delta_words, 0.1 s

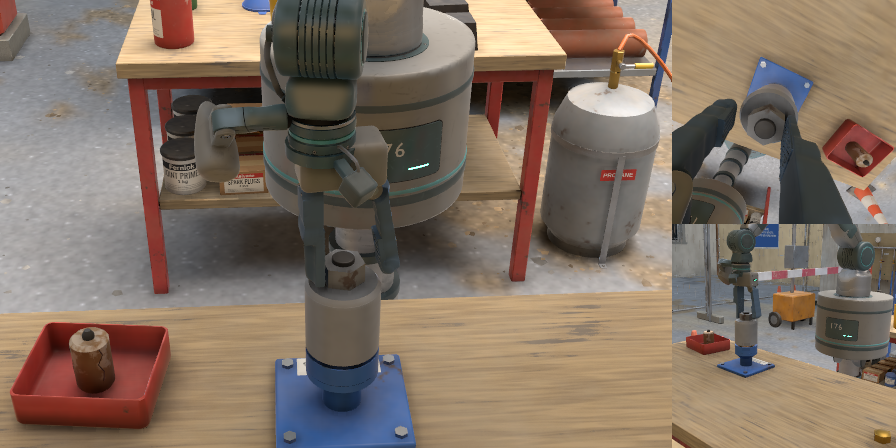R -11 528 764, 0 100 0, -98 0 -20, 57. Camera 721, 0 53 85, 100 0 0

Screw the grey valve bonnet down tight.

R right 1 ccw 1
